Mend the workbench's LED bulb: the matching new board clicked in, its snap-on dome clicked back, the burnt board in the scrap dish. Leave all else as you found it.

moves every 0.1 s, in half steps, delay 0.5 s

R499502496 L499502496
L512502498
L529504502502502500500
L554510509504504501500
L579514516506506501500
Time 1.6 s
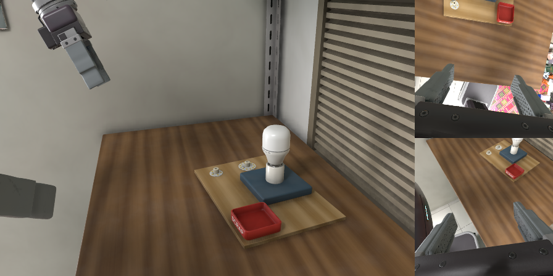C524 R451542314527562573596486477094e397451269 L451538399540591488518479404094e393448357

L598516522508508501500
L608518522508508501500
R501502494 L612518522508508499500
L612518522510508499497
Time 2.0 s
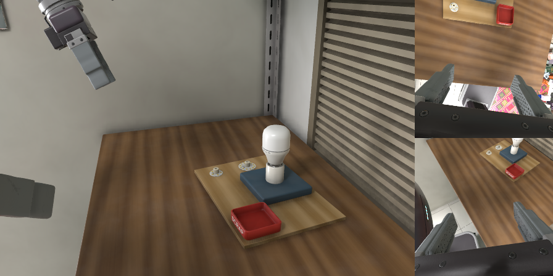C524 R451542314527562573596486477094e397451269 L456539400539591488517480404094e396448361

L612520522510510499500
L612522522510510499500
L610524524510510499500
L608526524510510499500
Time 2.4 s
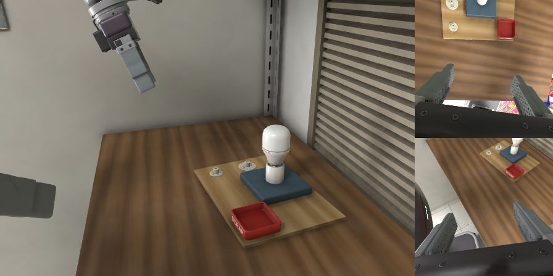C524 R451543314527563573596486477094e397451269 L474542405537592490513484402094e406449371

L606534521510510499500
L605542519510508499500
L595548518510506499500
L582556514506506499500
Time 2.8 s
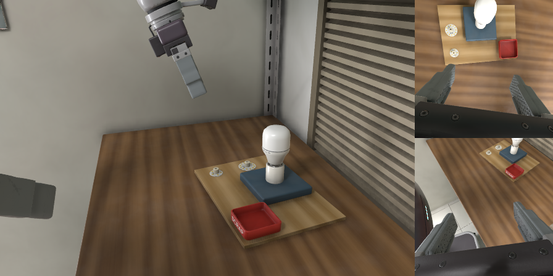C524 R451542314527563573596486477094e397451269 L497546410535593493506491401091e424454380

L560554508504504498500
L535544504504502498500
L514524500
L504510498
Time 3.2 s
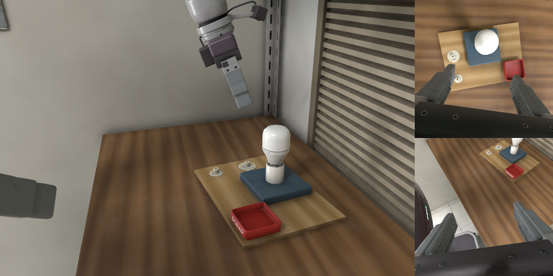C524 R452543314527563573596486477094e397451269 L519553414534594497499497400091e442465386

hold
hold
hold
hold
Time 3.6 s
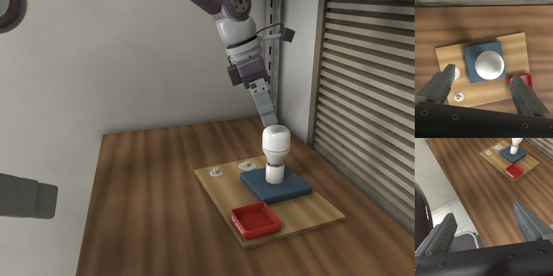C524 R452543314526563573596486477094e397451269 L530563416533594498497499400091e454477389

L498500496
L495500495
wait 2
L499502496500500498483
L505514489
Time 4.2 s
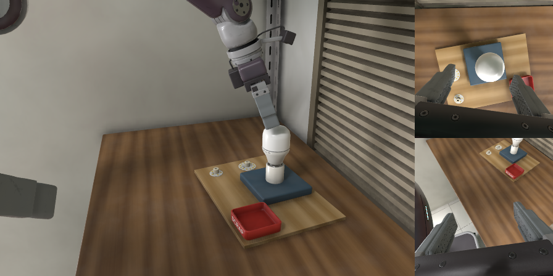C524 R452543314526563573596486477094e397451269 L531564416534594499497500400091e455478389

L508528483500500500489
L514544482
L518552486
L515546492
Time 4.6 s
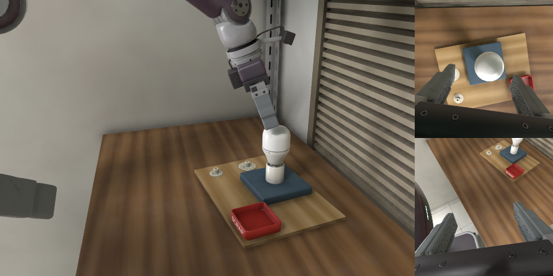C524 R452543314526563573596486477094e397451269 L531564416534594499497500400091e454478389

L510532497
L502516498
hold
hold
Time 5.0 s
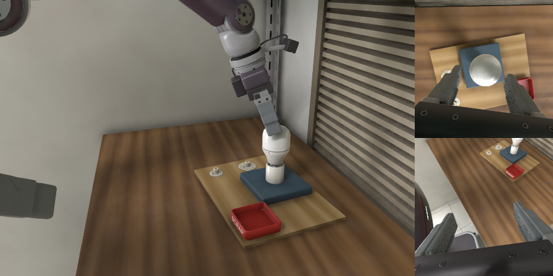C524 R452543314526563573596486477094e397451269 L533570413534594498497500400071e458483389

hold
L499500496502500500479
hold
hold
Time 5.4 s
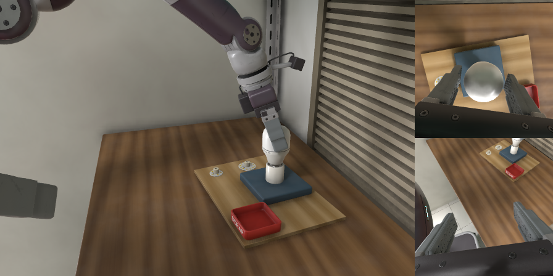C524 R452543314526563573596486477094e397451269 L535576413534594498497500400071e460486389

hold
L498500496
L498500496500500500493
hold
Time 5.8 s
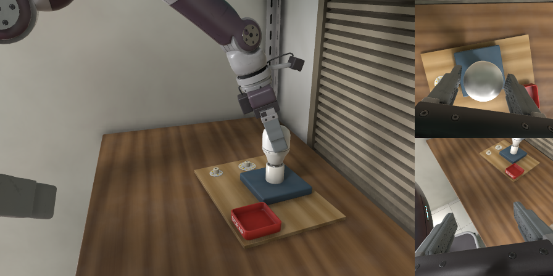C524 R452543314526563573596486477094e397451269 L535576413534594499497500400066e460486389

hold
L498496496
L498490496
L498482496
L498480496
L498478498
L498480498
L498488498
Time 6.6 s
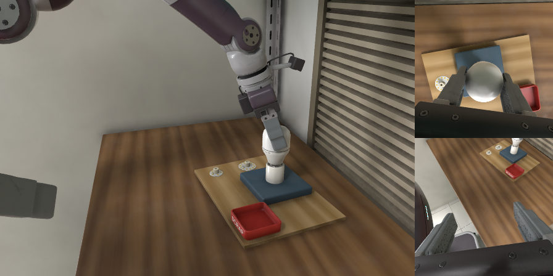C524 R452543314526563573596486477094e397451269 L535576413534594499497500400055e460486389

hold
hold
L489490493
L474482489
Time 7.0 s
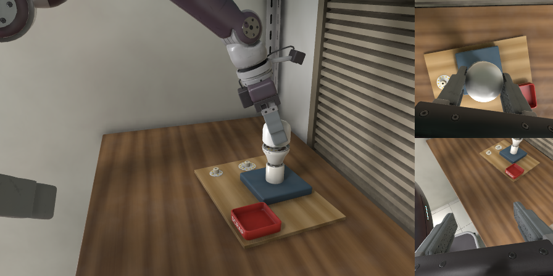C524 R452543314526563573596486477094e397451269 L535572413534594499497500400055e459484388

L449484480
L426498471
L415522467
L415544469
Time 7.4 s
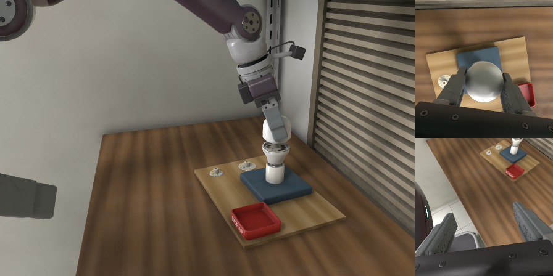C524 R452543314526563573596486477094e397451269 L535571413534594499497500400055e459483388

L432570475
L451588482
L470596488
L483594492
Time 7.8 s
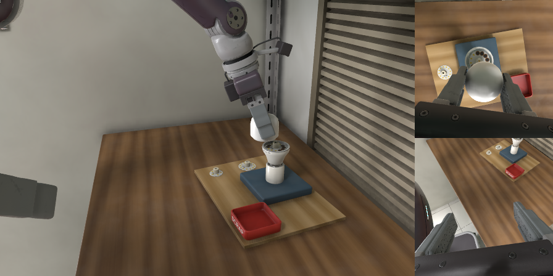C524 R452543314526563573596487477094e397451269 L526568410535594499497501400055e453475386

L491574495500500500500
L496552497
L498534498
L498524498
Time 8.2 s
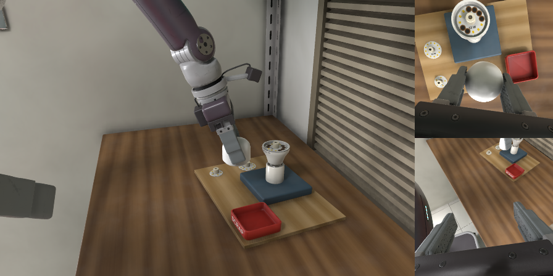C524 R451543314526563573596486477094e397451269 L512582405534594499497500400055e451475386

L498514498
hold
hold
hold
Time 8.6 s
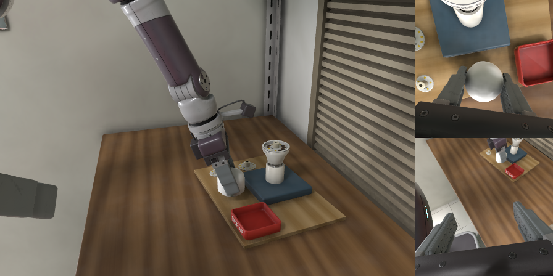C524 R452543314526563573596486477094e397451269 L510598404534594499497500400055e456485388

hold
L500500498500500500518
hold
hold
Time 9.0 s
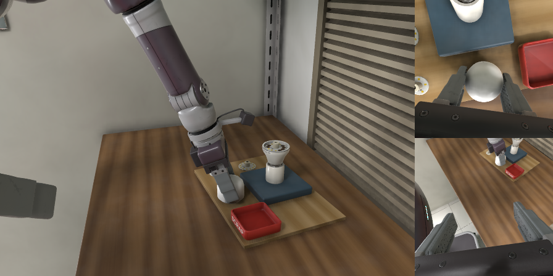C524 R452543314526563573596486477094e397451269 L510601404534594499497500400055e456488388

hold
hold
L498500496
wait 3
L500486498
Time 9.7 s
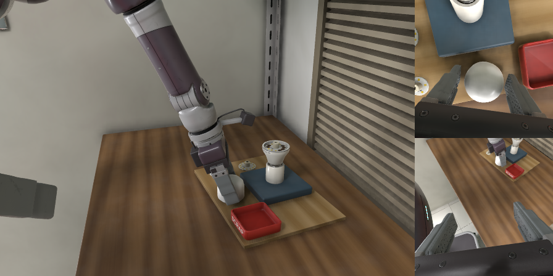C524 R452543314526563573596486477094e397451269 L510601404534594499497500400073e456488389

L500468498
L502446500
L508432501500500500494
L521420507
L534416514500500500489
L551424522
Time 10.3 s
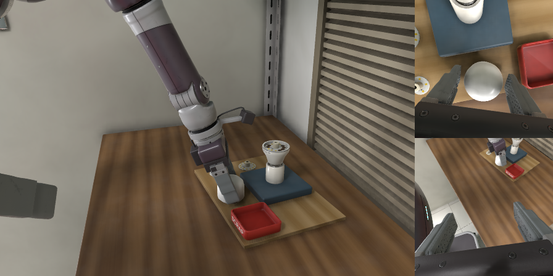C524 R452543314526563573596486477094e397451269 L511599404535594499497500400073e456487388

L566436526500500500493
L568450525
L559460523500500500497
L542472517
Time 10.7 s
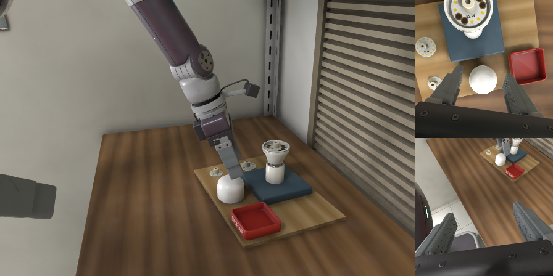C524 R451543314526563573596486477094e397451269 L513584405535594499497500400056e453478387

L527480509
L512490502
hold
hold
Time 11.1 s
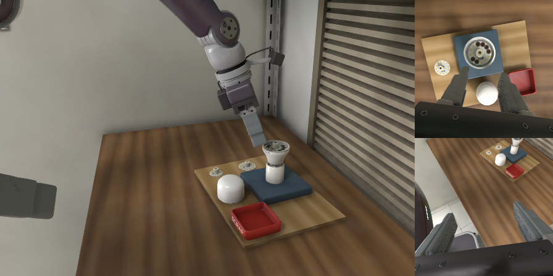C524 R452543314527563573596486477094e397451269 L526572411534594499497500400046e454477387

L504512498502500500480
L508524497502500500475
L512536496
L514540496
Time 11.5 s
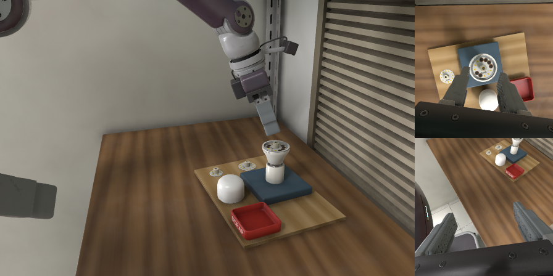C524 R452543314526563573596486477094e397451269 L532568413534594498497500400046e456480388

L510536497
L506524497
L502514498
hold
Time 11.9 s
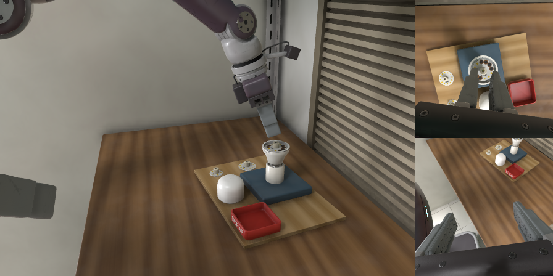C524 R452543314526563573596486477094e397451269 L533572413534594499497500400021e458481388

hold
L498498496500500500479
hold
L498500496
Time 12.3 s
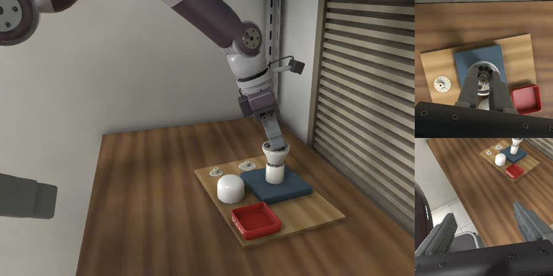C524 R452543314526563573596486477094e397451269 L536578413534594499497500400021e461487389

hold
hold
hold
L498496498
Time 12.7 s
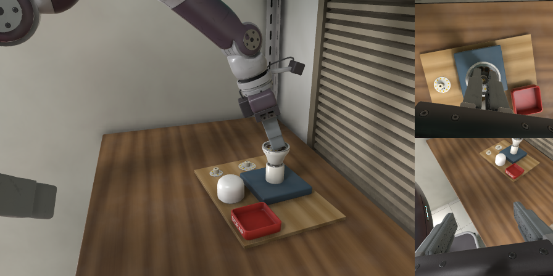C524 R452543314526563573596486477094e397451269 L536578413534594499497500400012e461487389

L498492498
L498486496
L499484496
L498480496
L498480498
L498488498
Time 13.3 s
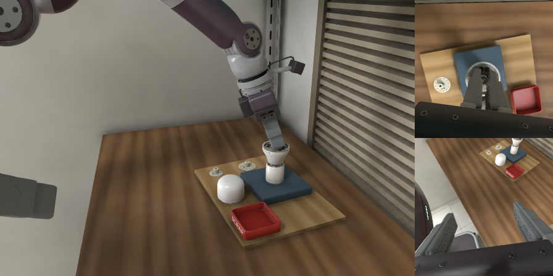C524 R452543314526563573596486477094e397451269 L536578413534594499497500400012e461487389

L498496498
hold
hold
L495486491
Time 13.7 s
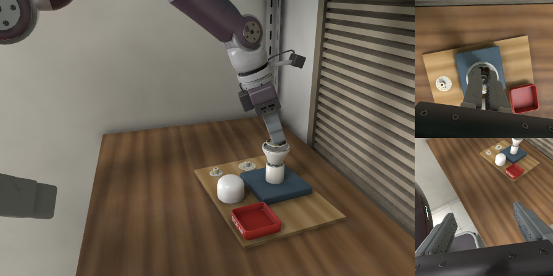C524 R452543314526563573596486477094e397451269 L536574413534594499497500400012e460485389

L491476479500502500500
L480486456500508500500
L469510431500512500500
L461532416500516500500
L458548409500518500500
L458560409498518500500
